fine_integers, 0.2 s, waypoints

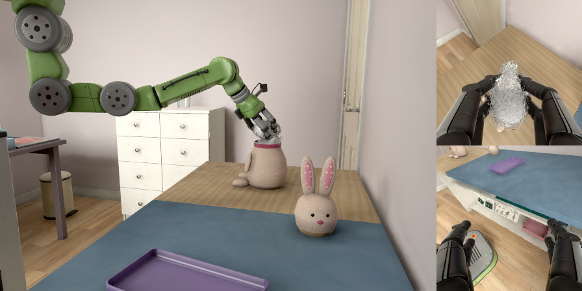R 303 -356 81, 51 64 -58, 76 -65 -5, 126, tips 18 -74 147, 18 74 147, -18 74 147, -18 -74 147. L 534 642 179, 35 54 -77, 83 -55 0, 10, tips 18 13 147, 18 -13 147, -18 -12 146, -18 13 147. Base. Camera 928 -317 334, -51 84 -19, 85 52 -1
30323,-35618,8129,-22538,-10008,-11353,12610,1842,-7382,14668,1842,7364,14674,-1842,7364,14674,-1842,-7364,14674,53409,64161,17860,-23624,-12686,-8570,987,1837,1302,14690,1842,-1285,14718,-1842,-1164,14647,-1842,1276,14685,0,0,0

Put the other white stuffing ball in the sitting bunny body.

30288,-35657,8137,-22534,-10012,-11364,12610,1842,-7381,14668,1842,7362,14674,-1842,7362,14675,-1842,-7362,14674,53446,64174,16648,-23614,-12659,-8571,0,1837,1053,14618,1842,-876,14585,-1842,-923,14603,-1842,1009,14613,7,3,-5
